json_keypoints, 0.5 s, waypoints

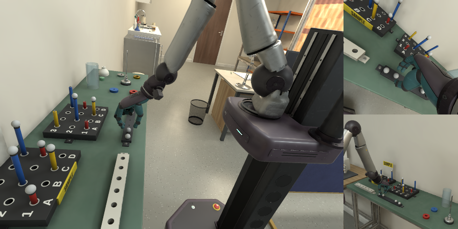R 490 -84 899, 0 0 -100, 100 -1 0, 30, tips 15 24 124, 24 69 126, 6 69 125, -10 40 66, -21 39 59. Base. Camera 455 516 1283, -17 -87 -47, -98 11 15
{"arm": {"points": [489.5, -84.3, 1018.6, 464.7, -84.0, 898.6, 514.5, -84.5, 898.6], "thumb": [14.5, 24.1, 124.3], "index": [23.6, 68.9, 125.7], "middle": [6.5, 68.8, 125.1], "ring": [-10.0, 40.4, 65.9], "little": [-21.2, 39.4, 59.2]}, "base": [0.0, 0.0, 0.000]}

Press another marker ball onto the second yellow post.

{"arm": {"points": [491.2, -84.0, 1002.2, 474.0, -83.9, 882.2, 508.3, -84.1, 882.2], "thumb": [14.6, 31.5, 124.3], "index": [23.7, 58.6, 124.8], "middle": [6.5, 60.1, 125.2], "ring": [-10.0, 40.4, 65.8], "little": [-21.0, 39.6, 59.0]}, "base": [-0.1, 0.1, 0.000]}
